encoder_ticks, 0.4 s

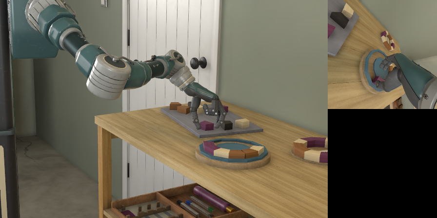R joints 38 61 -53 113 21 -82 57, 525 -316 86, -1 -30 -95, 97 -24 7, 41, tips 15 19 124, 24 75 125, 7 75 125, -10 40 66, -22 39 59. Torso joints 798. Base. Camera -103 -1838 565, 29 92 -25, 95 -30 2
2479,2740,1445,3337,2290,1119,2698,41,15,19,124,24,75,125,7,75,125,-10,40,66,-22,39,59,798,0,0,2048

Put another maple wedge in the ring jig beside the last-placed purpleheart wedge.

2491,2647,1429,3354,2224,1176,2747,41,15,19,124,24,75,125,7,75,125,-10,40,66,-21,40,58,797,0,0,2048
